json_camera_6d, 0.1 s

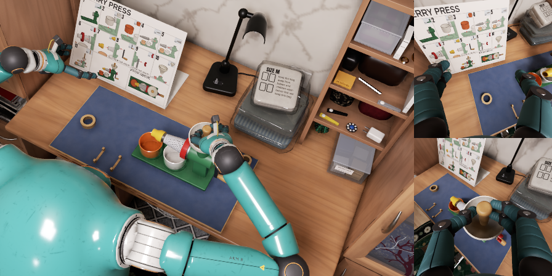R -1 -18 1391, -23 -31 92, 97 -18 18, 20, tips 0 -18 146, 12 21 146, -12 18 147. L -397 -234 1489, 52 -10 85, 68 64 -34, 118, tips 0 68 145, 12 -67 147, -12 -67 147. Base. Camera 1442, 8 -54 -84
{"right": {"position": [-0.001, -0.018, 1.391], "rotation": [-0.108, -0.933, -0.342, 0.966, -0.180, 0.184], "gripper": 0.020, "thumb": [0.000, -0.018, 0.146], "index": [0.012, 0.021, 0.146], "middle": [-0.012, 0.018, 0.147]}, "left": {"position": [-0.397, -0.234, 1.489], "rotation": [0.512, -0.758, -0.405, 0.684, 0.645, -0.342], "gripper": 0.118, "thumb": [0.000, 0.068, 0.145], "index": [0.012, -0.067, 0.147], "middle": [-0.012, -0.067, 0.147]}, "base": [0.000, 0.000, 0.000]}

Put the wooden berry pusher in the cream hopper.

{"right": {"position": [-0.001, -0.018, 1.390], "rotation": [-0.108, -0.934, -0.341, 0.966, -0.179, 0.184], "gripper": 0.006, "thumb": [0.000, -0.019, 0.146], "index": [0.012, 0.020, 0.146], "middle": [-0.012, 0.017, 0.147]}, "left": {"position": [-0.397, -0.234, 1.489], "rotation": [0.512, -0.758, -0.405, 0.684, 0.645, -0.342], "gripper": 0.119, "thumb": [0.000, 0.069, 0.145], "index": [0.012, -0.066, 0.147], "middle": [-0.012, -0.067, 0.147]}, "base": [0.000, 0.000, 0.000]}
